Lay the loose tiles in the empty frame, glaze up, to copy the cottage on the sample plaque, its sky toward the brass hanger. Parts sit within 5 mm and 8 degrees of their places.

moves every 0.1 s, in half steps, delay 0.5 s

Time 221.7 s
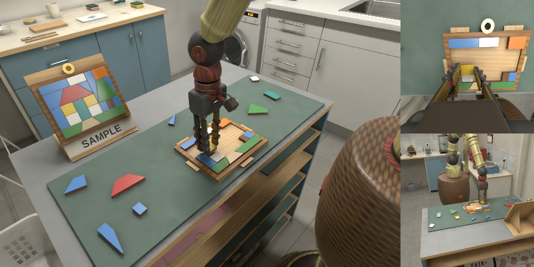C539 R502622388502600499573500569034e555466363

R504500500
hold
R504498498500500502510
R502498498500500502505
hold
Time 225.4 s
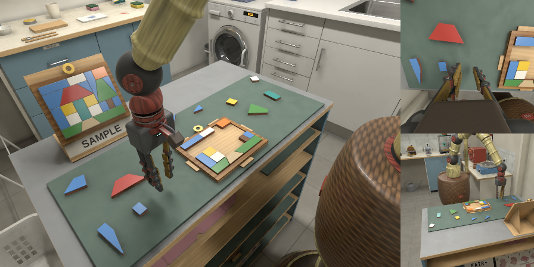C539 R469620353502600501567498574032e540471346

hold
hold
hold
R502504500
R502514500
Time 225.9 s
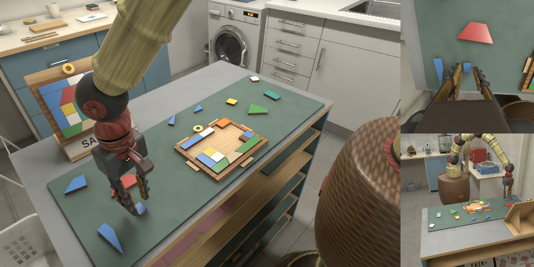C539 R458623342501600501565499576032e532478339

R502524500
R502526500500500500487
R502518500
hold
R502496500
hold
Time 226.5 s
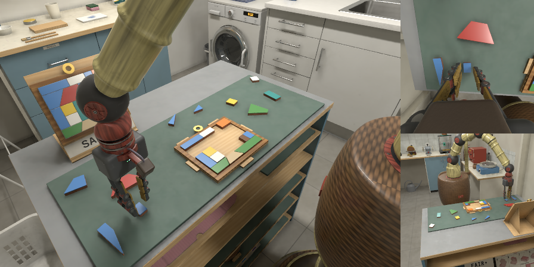C539 R458624342501600501565499576032e531479339

hold
hold
hold
hold
R502488502
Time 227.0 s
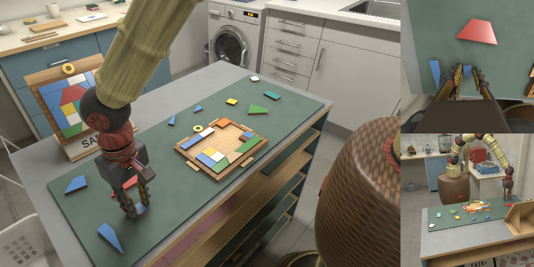C539 R458629342501600501565499576025e529482339

R504478502
R508468506
R519464513
R546462535500502500500
R572464559500504500500
R595472576498506500500
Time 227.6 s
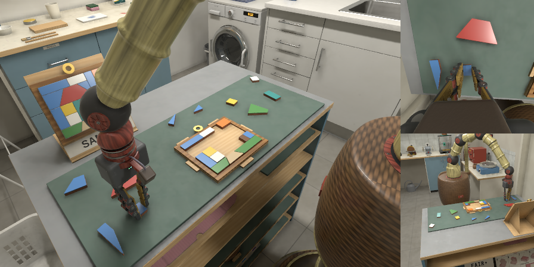C539 R458629342501600501565499576023e530482339

R601482583
R603492585500504498500
R601496585502504498500
R601498585502506498500
R603498585502506498500
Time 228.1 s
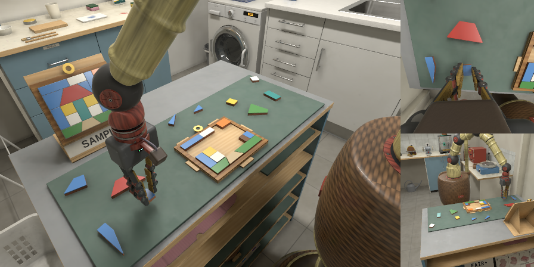C539 R465621348500600500565499576023e537473342

R605500585
R603502585502504498500
R603508585502506498500
R599512582502506498500
R586514572
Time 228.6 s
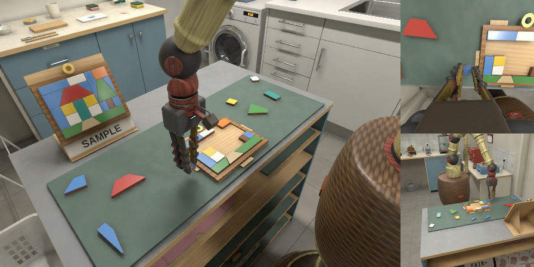C539 R490618369500600499569501573023e552465353

R569510556502502498500
R542506535502502498500
R521502517
hold
hold
